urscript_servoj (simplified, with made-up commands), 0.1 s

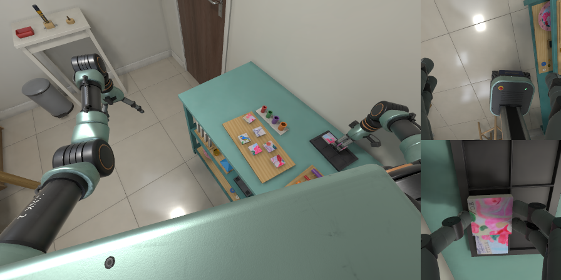R joints -4 64 53 71 -71 -138, 319 -718 40, 0 1 -100, -23 97 1, 45, tips 0 -31 145, 12 31 147, -12 31 146. L joints 51 0 52 0 -103 90, 656 236 161, 0 0 -100, 0 -100 0, 126, tips 0 75 145, 12 -74 147, -12 -74 147. Torso joints 782. Base. Camera 119 -19 727, 48 -12 -87, -25 -97 0
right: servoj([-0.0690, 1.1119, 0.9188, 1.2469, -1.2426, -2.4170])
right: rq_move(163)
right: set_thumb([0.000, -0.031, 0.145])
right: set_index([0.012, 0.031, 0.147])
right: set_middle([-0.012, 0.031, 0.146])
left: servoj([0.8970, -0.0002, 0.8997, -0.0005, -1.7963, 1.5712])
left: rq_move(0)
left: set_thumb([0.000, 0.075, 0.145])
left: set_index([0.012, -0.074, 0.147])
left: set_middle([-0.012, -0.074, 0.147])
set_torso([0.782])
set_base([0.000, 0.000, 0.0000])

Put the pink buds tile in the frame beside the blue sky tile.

right: servoj([-0.0775, 1.1149, 0.9280, 1.2473, -1.2390, -2.4082])
right: rq_move(193)
right: set_thumb([0.000, -0.022, 0.143])
right: set_index([0.012, 0.024, 0.145])
right: set_middle([-0.012, 0.024, 0.145])
set_base([0.000, 0.000, 0.0001])
